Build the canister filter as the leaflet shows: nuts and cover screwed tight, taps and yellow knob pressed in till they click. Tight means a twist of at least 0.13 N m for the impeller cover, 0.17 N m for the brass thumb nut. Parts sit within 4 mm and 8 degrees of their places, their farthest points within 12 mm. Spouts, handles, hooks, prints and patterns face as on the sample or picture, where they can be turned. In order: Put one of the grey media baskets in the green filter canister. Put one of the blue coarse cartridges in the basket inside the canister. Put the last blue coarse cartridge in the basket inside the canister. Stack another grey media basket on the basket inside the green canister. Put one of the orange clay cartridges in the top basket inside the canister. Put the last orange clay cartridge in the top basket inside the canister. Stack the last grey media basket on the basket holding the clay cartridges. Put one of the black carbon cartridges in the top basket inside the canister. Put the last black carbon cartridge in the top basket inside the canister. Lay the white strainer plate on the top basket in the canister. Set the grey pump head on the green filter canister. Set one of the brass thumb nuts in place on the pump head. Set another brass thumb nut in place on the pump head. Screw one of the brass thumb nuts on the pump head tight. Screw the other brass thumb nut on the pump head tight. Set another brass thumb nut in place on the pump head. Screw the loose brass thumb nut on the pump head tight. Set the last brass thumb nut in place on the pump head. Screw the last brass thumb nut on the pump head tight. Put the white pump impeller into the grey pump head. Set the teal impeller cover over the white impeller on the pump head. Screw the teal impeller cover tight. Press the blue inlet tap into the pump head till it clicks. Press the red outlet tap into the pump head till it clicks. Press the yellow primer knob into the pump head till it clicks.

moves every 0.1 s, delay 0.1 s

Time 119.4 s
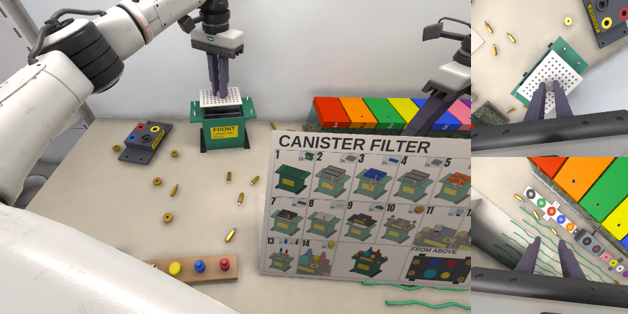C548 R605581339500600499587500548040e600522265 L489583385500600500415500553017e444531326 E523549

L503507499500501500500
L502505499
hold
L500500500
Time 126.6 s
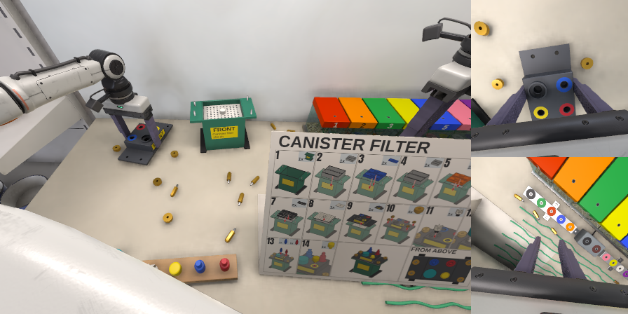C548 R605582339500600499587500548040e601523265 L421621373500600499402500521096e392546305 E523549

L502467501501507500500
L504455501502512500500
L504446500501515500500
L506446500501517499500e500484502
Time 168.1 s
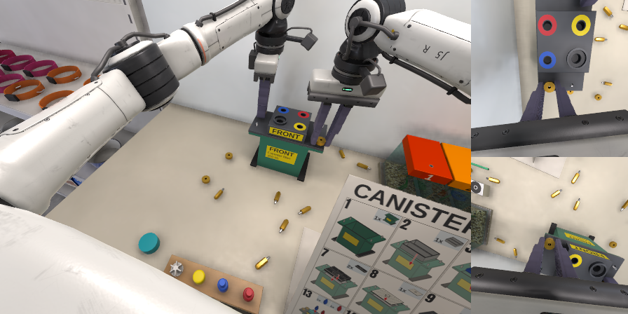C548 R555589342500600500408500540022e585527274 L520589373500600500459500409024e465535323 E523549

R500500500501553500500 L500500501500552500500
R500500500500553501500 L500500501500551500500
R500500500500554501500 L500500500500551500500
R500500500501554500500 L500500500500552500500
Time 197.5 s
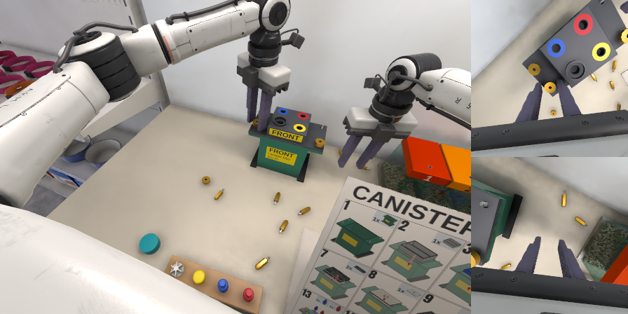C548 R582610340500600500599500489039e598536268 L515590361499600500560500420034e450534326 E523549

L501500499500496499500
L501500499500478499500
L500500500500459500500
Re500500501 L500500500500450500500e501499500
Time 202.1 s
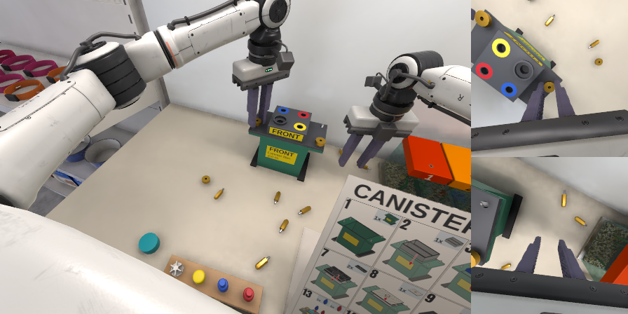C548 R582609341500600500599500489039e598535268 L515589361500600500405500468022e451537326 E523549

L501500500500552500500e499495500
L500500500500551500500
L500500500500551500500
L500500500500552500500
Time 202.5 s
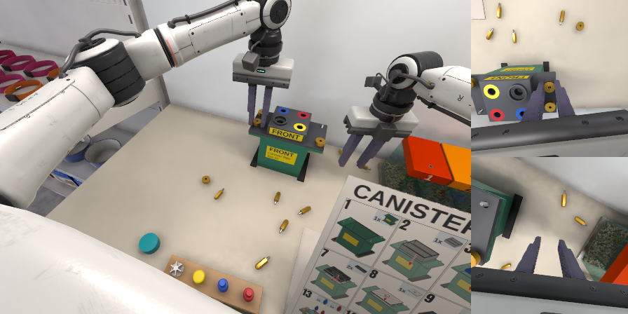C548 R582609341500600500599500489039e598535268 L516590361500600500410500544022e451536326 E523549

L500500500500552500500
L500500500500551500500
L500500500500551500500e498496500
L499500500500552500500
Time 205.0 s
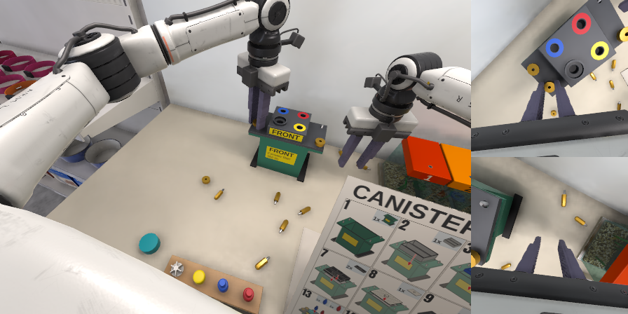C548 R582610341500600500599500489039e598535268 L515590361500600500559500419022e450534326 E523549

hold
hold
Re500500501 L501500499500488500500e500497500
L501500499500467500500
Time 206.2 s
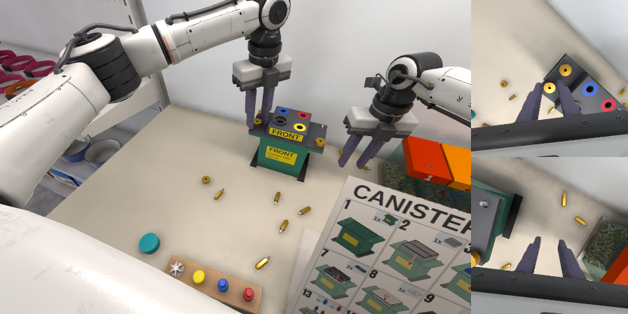C548 R582609340500600499599500489039e598535268 L516590361500600500579500562034e450535326 E523549

Re500500501 L500500500500448500500e501499500
L500500500500448500500
L500500501500449500500
L500500500499449500500
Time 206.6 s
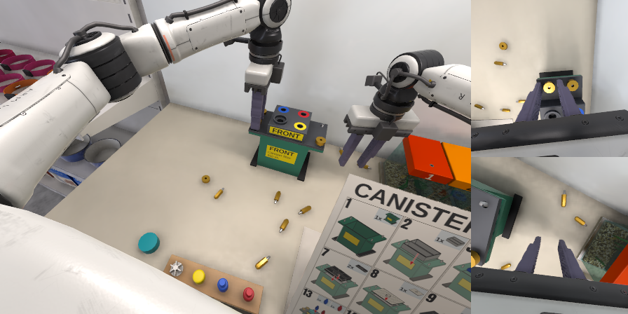C548 R582608341500600500599500489039e598535268 L516589361500600500512500599034e450534326 E523549

L499500500499448500500
L500500500500448500500e500500500
L500500500500449500500
L500500501500449500500
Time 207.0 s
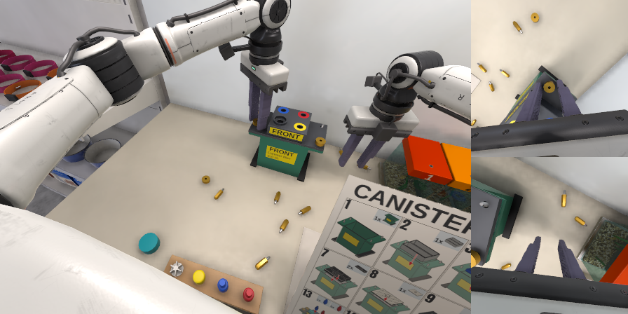C548 R582609341500600500599500489039e598535268 L516590361500600500438500579034e451536326 E523549

L500501501500449500500
L500500500500449500500e499499500
L499500500500448500500
L499499500500448500500
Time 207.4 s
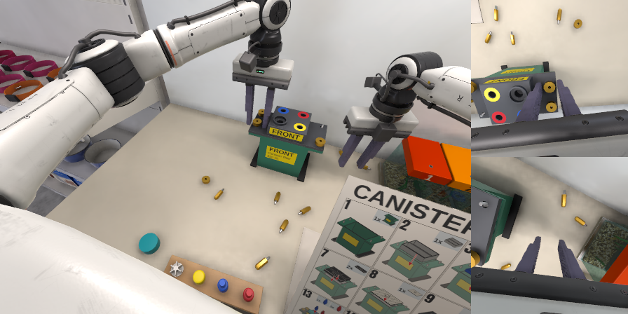C548 R582609341500600500599500489039e598535268 L516590361500600500401500512034e451536326 E523549

L500500500499449500500
L500500500500449500500
L500500500500448500500e500501500
L500500499500448500500
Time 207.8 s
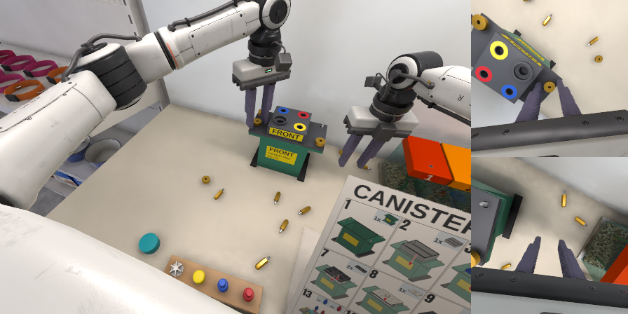C548 R582609341500600500599500489039e598535268 L515590361500600500422500438034e451538326 E523549

L499500500500449500500
L500501500500449500500
L500500500500460500500
L500500499500481500500e498498500
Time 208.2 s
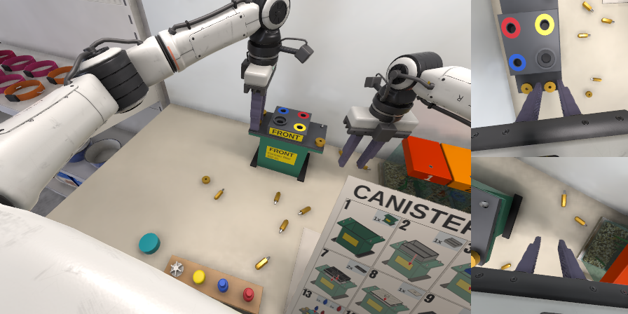C548 R582609340500600500599500489039e598535268 L515590361500600500484500401034e452540326 E523549

Re502504499
hold
L500500500500501500466
hold
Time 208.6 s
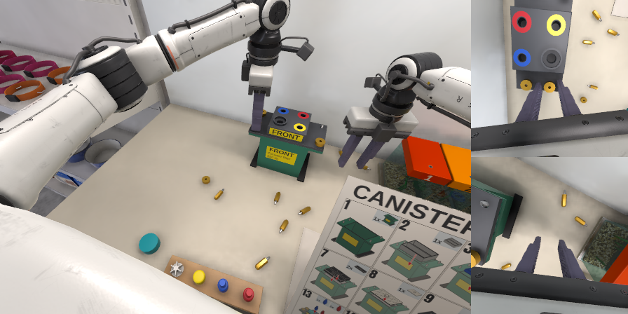C548 R582610340500600500599500489039e598536268 L515590361500600500485500401034e451539326 E523549

L500500500500500500500
hold
hold
hold
L500500501500512500500
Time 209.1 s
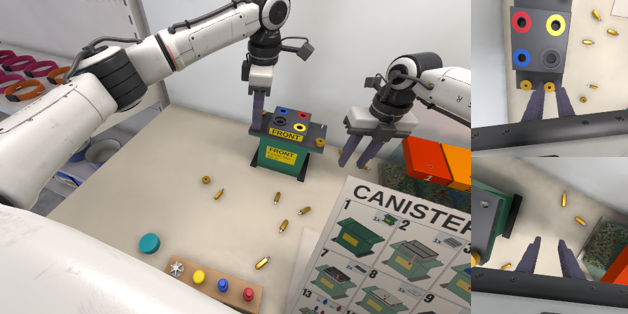C548 R582609340500600500599500489039e598536268 L515590361500600500485500401022e451539326 E523549

L500500501500533500500
L500500501500546500500
L500500501500550500500
L500500501500551500500
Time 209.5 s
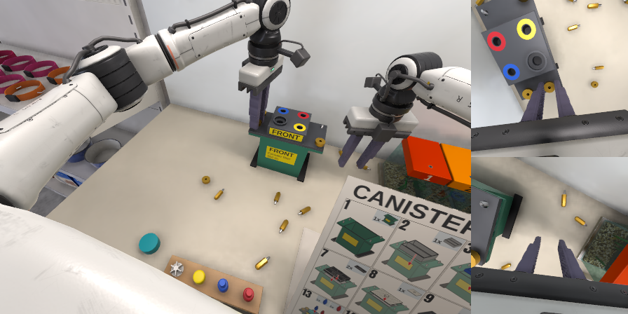C548 R582609341500600500599500489039e598536268 L515590361500600500431500428022e451538326 E523549

L500500501500552500500e498496500
L500500501500552500500
L500500501500551500500
L500500500500551500500
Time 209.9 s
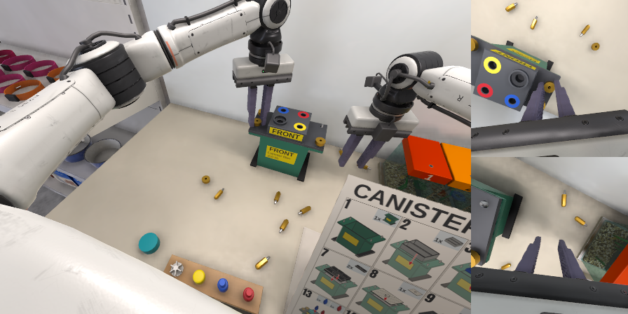C548 R582609341500600500599500489039e598535268 L516590361500600500400500498022e451537326 E523549

L500500500500551500500e498496500
L500500500500552500500
L500500500500552500500
L500500500500551500500
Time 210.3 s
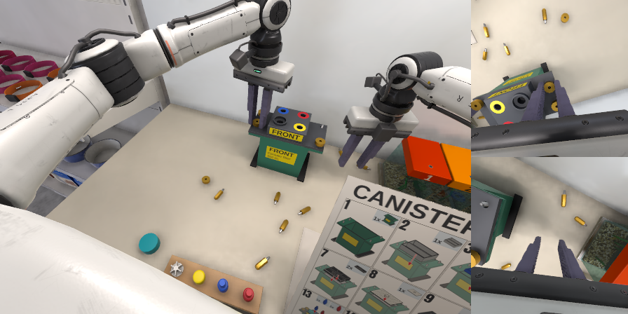C548 R582609341500600500599500489039e598536268 L516590361500600500435500576022e451536326 E523549

L500500500500551500500
L500500500500552500500e500495501
L500500500500552500500
L500500500500551500500
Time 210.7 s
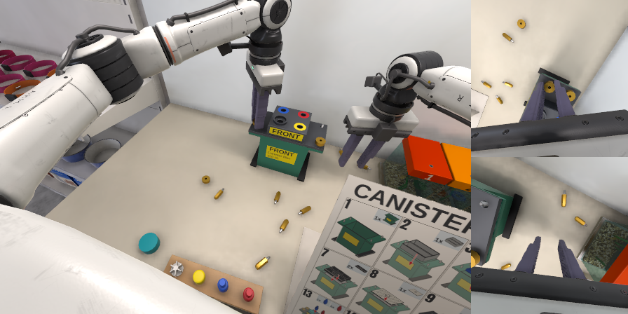C548 R582609341500600500599500489039e598535268 L516589361500600500508500600022e450534326 E523549

L500500500500551500500
L499500500500551500500
L499500500500552500500e500496501
L499500500500552500500
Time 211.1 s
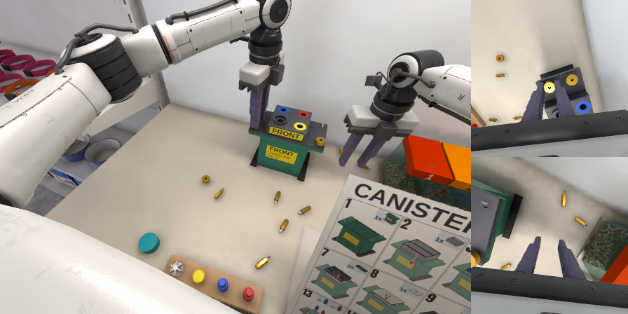C548 R582609340500600500599500489039e598535268 L516590361500600500569500572022e450534326 E523549

L499500500500551500500
L499500500500551500500
L499500501500552500500
L499500501500552500500e500497501
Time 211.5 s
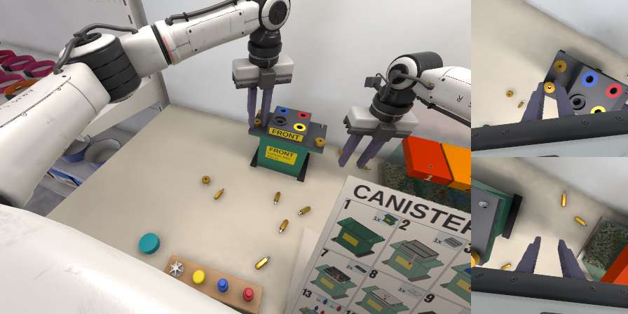C548 R582609341500600500599500489039e598536268 L515590361500600500600500502022e450535326 E523549

L499500501500551500500
L499500501500551500500
L499500501500551500500
L500500501500540500500
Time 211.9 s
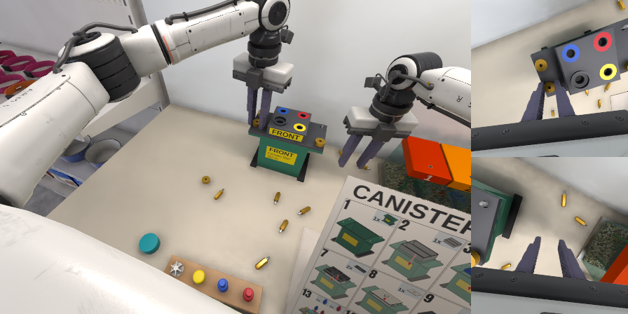C548 R582610341500600500599500489039e598536268 L515590361500600500572500431022e450534326 E523549

L500500501500519500500
hold
hold
L500500501500500500512
hold
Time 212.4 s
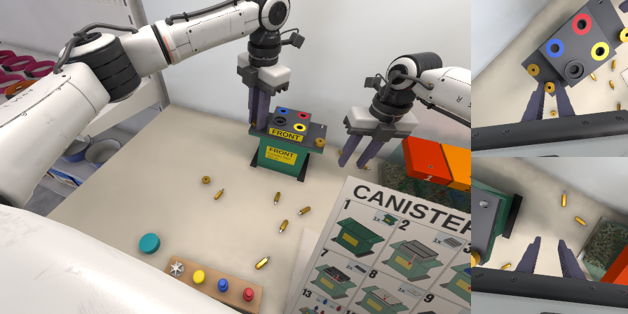C548 R582609341500600500599500489039e598536268 L515590361500600500559500419022e450534326 E523549

hold
hold
L500500500500499500500
hold
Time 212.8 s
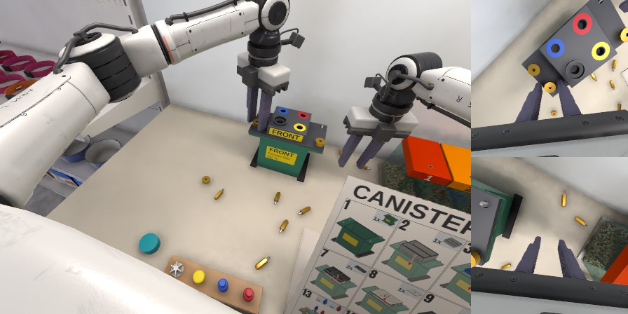C548 R582610340500600500599500489039e598536268 L515590361500600500559500419034e450534326 E523549

L500500499500496500500
L500500500500478500500e500497501
L500500500500459500500
L501500500500450500500
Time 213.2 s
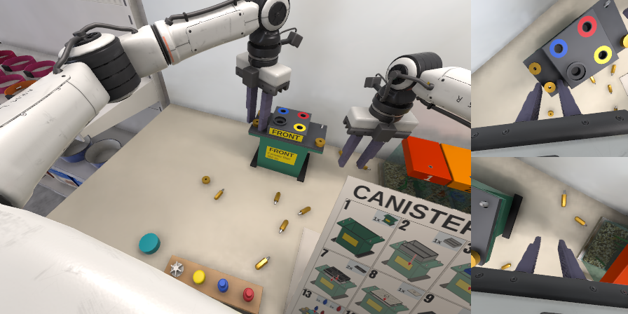C548 R582610341500600500599500489039e598536268 L515591361500600500576500435034e450534326 E523549

L501500499500449500500
L501500500500449500500e500500500
L500500500500448500500
L500500500500448500500
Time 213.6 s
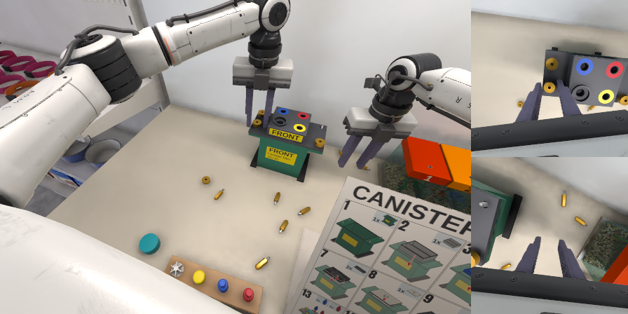C548 R582610340500600500599500489039e598536268 L516590361500600500600500507034e450535326 E523549

L500500500500449500500
Re500500501 L500500500500449500500e501499500
L500500500500448500500
L500500500500448500500
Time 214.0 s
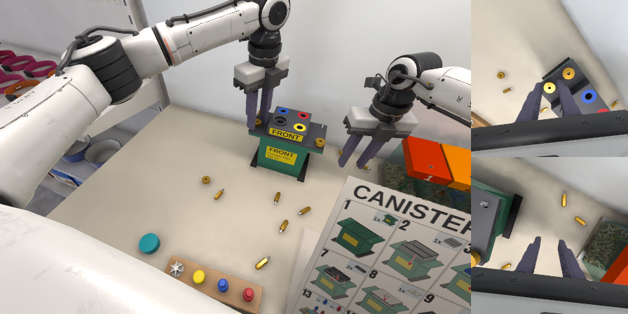C548 R582609341500600500599500489039e598535268 L516590361500600500557500582034e450534326 E523549

L501500500500449500500
L500500500499449500500e501500500
L500500500499449500500
L500500501500448500500
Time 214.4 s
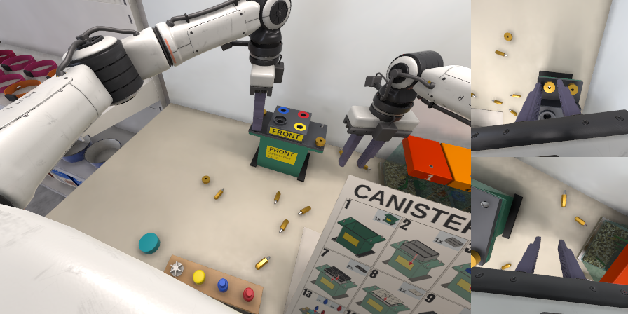C548 R582609341500600500599500489039e598535268 L516590361500600500492500600034e450535326 E523549

L500501501500448500500
L500500501500449500500e500500500
L500500500500449500500
L499499500500449500500
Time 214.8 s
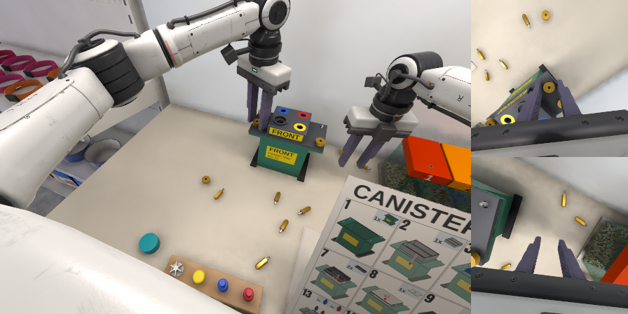C548 R582609340500600500599500489039e598535268 L516590361500600500424500565034e451536326 E523549

L499500500500449500500
L500500500499448500500e501500500
L500501500499448500500
L500500500500449500500
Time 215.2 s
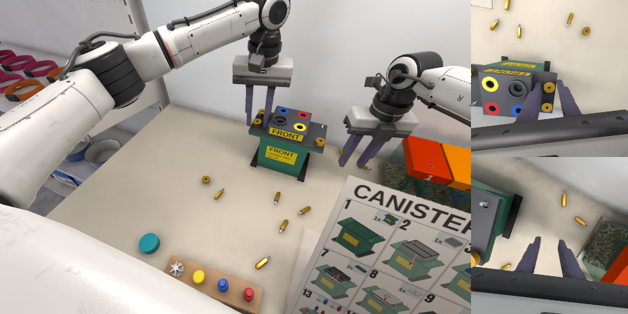C548 R582609340500600500599500489039e598535268 L516590361500600500400500492034e451537326 E523549

L499500500500449500500
L499500500500448500500e499501500
L500500500500448500500
L500500499500449500500
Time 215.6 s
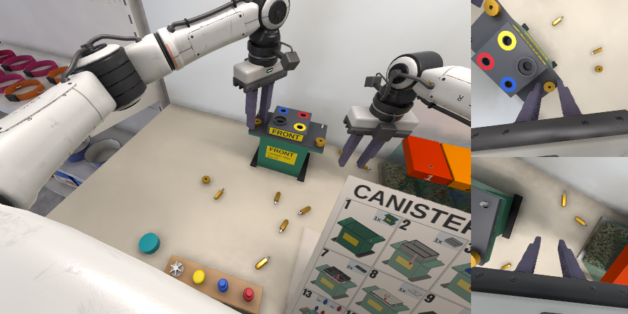C548 R582609341500600500599500489039e598535268 L515590361500600500435500424034e451538326 E523549

L500500499500453500500
L500500500500470500500
hold
hold
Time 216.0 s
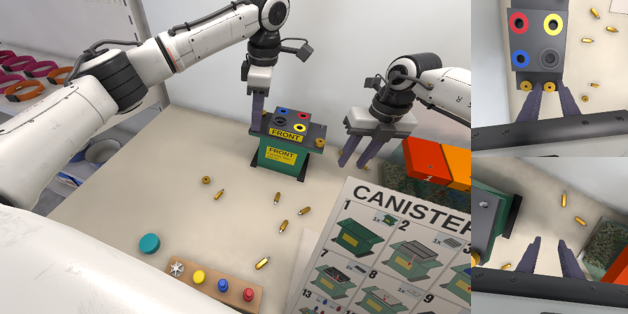C548 R582610340500600500599500489039e598535268 L515590361500600500485500401034e451540326 E523549

L500500500500500500466
hold
hold
hold
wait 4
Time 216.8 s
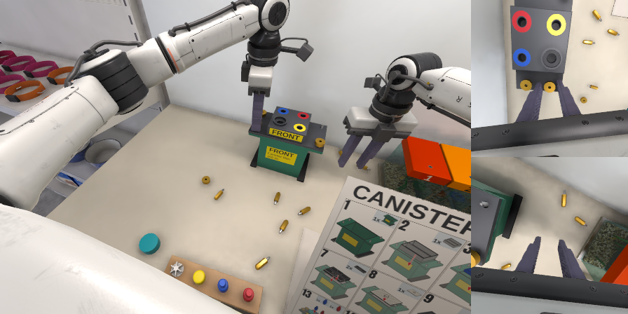C548 R582610341500600500599500489039e598535268 L515590361500600500486500401022e451540326 E523549

L500500501500504500500
L500500501500522500500
L500500501501540500500e498494501
L500500501500548500500
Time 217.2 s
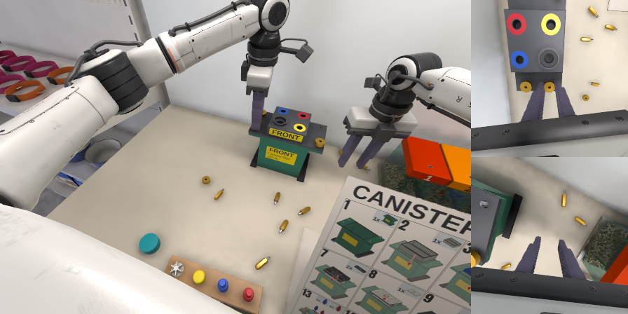C548 R582610341500600500599500489039e598536268 L515590361500600500463500407022e451539326 E523549

L500500501500550500500
L500500501500550500500
L501500500500550500500
L501500500500550500500
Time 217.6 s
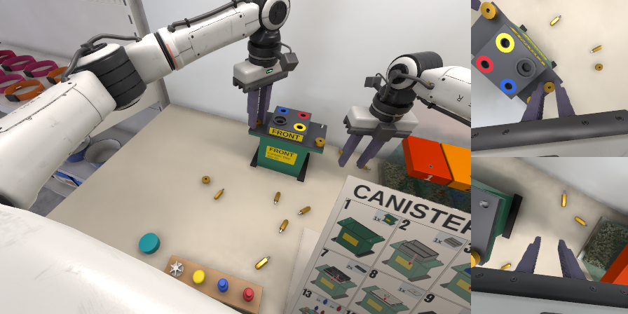C548 R582609341500600500599500489039e598535268 L515590361500600500406500467022e451538326 E523549

L500500500500550500500e498496500
L500500500500550500500
L500500500500550500500
L500500500500550500500
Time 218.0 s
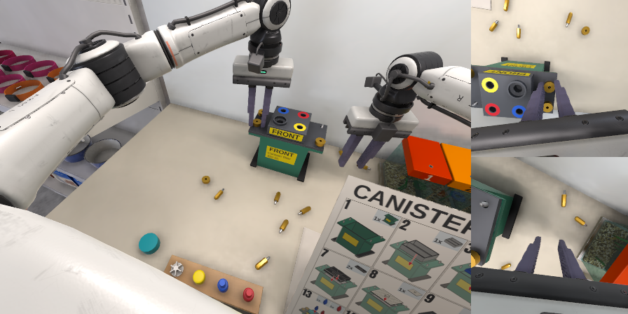C548 R582609341500600500599500489039e598535268 L516590361500600500405500532022e451537326 E523549

L500500500500550500500e498496500
L500500500500550500500
L500500500500550500500
L500500500500551500500
